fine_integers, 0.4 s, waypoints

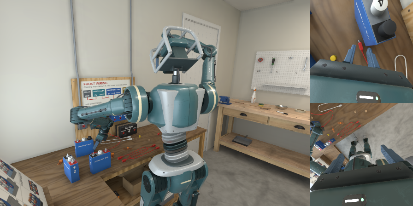R 337 -103 638, 0 0 -100, 0 -100 0, 110. L 474 371 65, 17 43 -88, 93 -37 0, 34. Base. Camera -692 454 654, 88 -42 -22, -42 -91 3
33697,-10270,63841,-31408,1,-5,11000,47380,37142,6538,-23229,-15835,-5749,3370,0,0,0

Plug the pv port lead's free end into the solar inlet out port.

33698,-10264,63836,-31410,1,-2,11000,47372,37162,2214,-23251,-15817,-5750,3370,18,3,-2
